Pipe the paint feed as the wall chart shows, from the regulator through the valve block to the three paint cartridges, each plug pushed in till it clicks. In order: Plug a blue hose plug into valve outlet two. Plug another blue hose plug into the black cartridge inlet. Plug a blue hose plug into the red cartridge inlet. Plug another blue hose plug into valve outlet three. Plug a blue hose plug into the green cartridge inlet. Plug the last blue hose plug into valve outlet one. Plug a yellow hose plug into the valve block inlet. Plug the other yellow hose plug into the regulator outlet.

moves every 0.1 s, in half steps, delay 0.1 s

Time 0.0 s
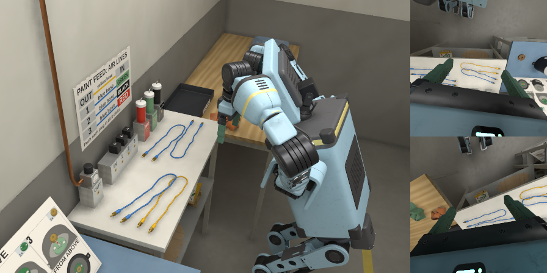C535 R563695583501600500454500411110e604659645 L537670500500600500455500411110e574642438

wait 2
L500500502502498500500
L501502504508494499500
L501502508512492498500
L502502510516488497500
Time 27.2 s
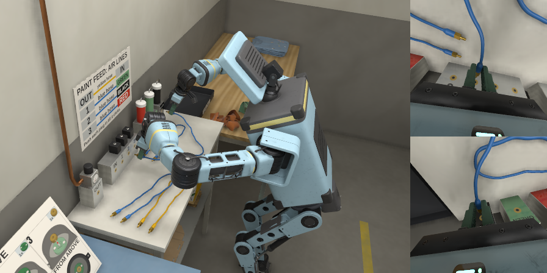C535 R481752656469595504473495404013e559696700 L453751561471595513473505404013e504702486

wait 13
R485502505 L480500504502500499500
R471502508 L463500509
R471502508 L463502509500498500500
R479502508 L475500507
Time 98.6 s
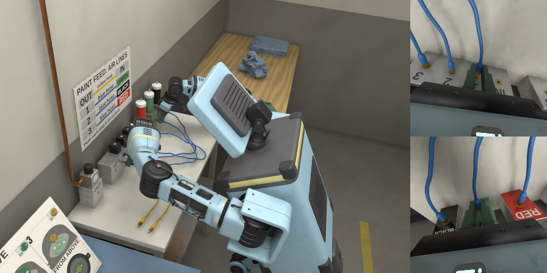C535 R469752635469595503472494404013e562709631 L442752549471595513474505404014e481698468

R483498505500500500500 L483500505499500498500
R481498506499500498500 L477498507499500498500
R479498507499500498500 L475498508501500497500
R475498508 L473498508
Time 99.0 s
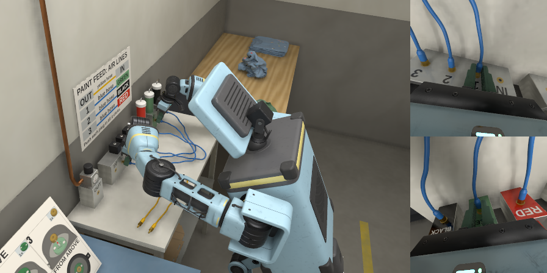C535 R467752635471596503472495404013e558709630 L441751549474596512473504404014e483699472

R475500508502500508500 L471502509504500507500
R475502508505500515500 L471504509505500515500
R475504508506500519500 L471506509508500520500
R477504507506500519500 L473506508508500518500
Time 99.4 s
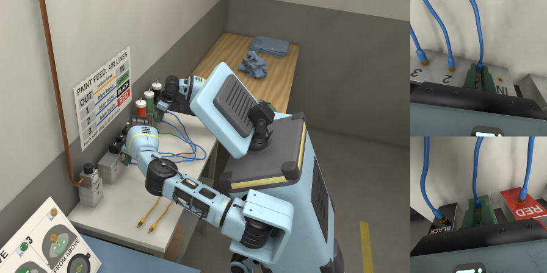C535 R466752635469595504472495404013e558710630 L440752549472595512474504404014e482699471

hold
hold
R494500502500500500500 L492502502502500499500
R502500499498500494500 L502500499500500494500
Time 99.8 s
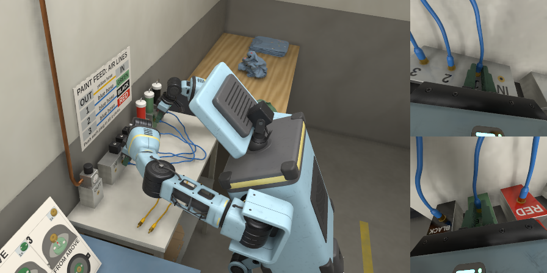C535 R466752635465594505473495404013e560710631 L439752550467594514473505404013e482699470

R504498499498500494500 L504498499
R504500499 L504500499499500498500
hold
hold
R504500499497500499521 L504500499499500498521
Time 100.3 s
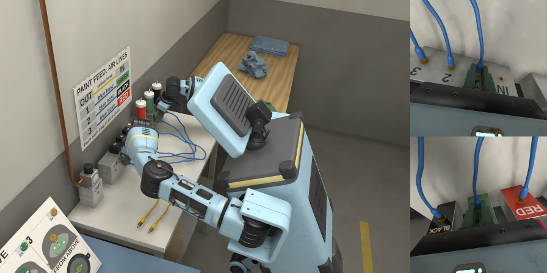C535 R466752635467594505472495404013e560710631 L439752550470594514473505404013e481699469

hold
hold
hold
R502490499 L503490497
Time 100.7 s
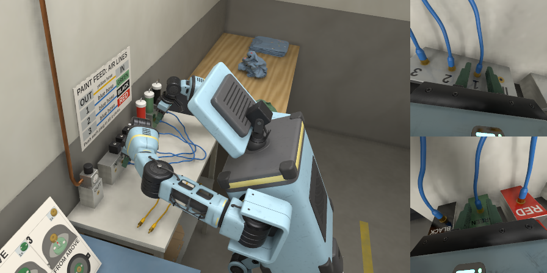C535 R467752635468595504472494404034e560710630 L440752550470595514473505404034e482699469

R508470493502498499500 L510470493e498474492
R514452477502494499500 L519452481500496500500
R514444456500488500500e505474503 L530444463498490501500
R508454431500482500500e500478500 L537456443498484501500
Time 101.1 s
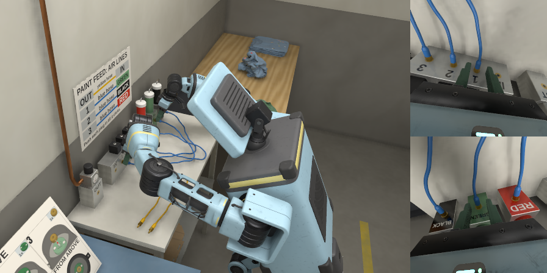C535 R468746633468595504474495403034e561708631 L442746548470595513474505403034e481694467

R499474408502474499500e488488495 L536474426500478500500
R493492395501470497500e481498491 L533492416500474500500
R489496392499470498500e469500487 L532496415497474499500
R491494392500470500500e471498486 L535496416497474499500
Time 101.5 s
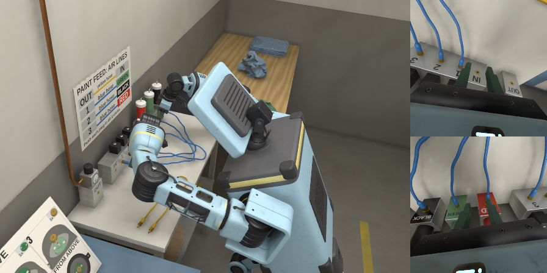C535 R468740615468595499492496400034e559705630 L450739534468594508489505401034e477688453

R493496391500470500500 L535498418497474499500
R494498393502470499500 L531498419498474501500
R494500393502468499500 L530500422498474501500
R496500392500468500500 L530500422497474499500
